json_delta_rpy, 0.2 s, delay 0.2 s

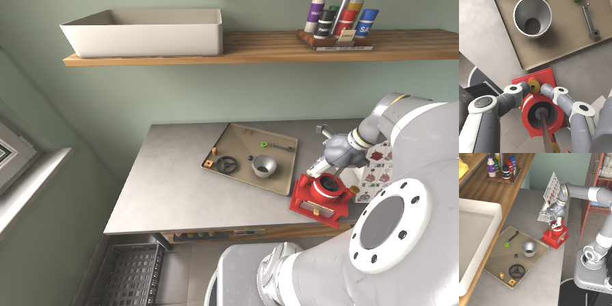R 369 -168 1033, 24 20 -95, 67 -75 1, 17, tips 0 -21 176, 30 124 157, 0 19 178, -30 123 158. Base. Camera 19 153 1504, 68 -3 -73, -4 -100 0

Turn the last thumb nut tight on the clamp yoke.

{"arm": {"position": {"x": -0.1, "y": 0.8, "z": 2.8}, "rotation": {"roll": -1.6, "pitch": -0.3, "yaw": 8.0}}}
